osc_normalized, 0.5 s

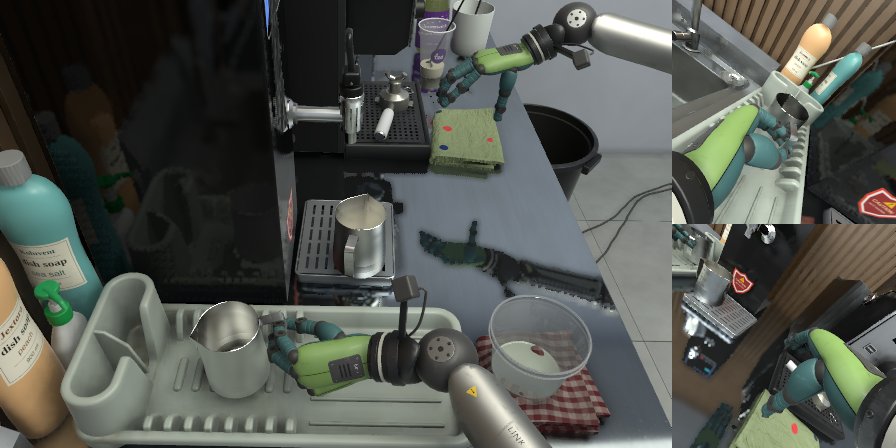R 728 -182 161, 22 26 -94, 61 71 34, 96, tips 15 -12 123, 21 106 124, 4 106 125, -13 107 122, -28 104 102. L 643 378 93, 93 -16 -34, -16 -99 1, 0, tips 14 -39 124, 24 -52 125, 7 -55 126, -10 -43 56, -22 -42 51. Camera 270 667 694, 52 -54 -66, -72 -69 0

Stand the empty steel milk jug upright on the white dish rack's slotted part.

[0.000, 0.000, 0.000, 0.000, 0.000, 0.000, -1.00, 0.000, 0.000, 0.000, 0.000, 0.000, 0.000, 0.000, 0.000, 0.000, 0.000, 0.000, 0.000, 0.000, 0.000, 0.000, -0.003, -0.007, -0.002, 0.000, 0.000, 0.000, 1.00, 0.004, 0.016, 0.007, 0.004, -0.014, 0.011, 0.000, 0.000, 0.000, 0.000, 0.000, 0.000, 0.000, 0.000, 0.000]
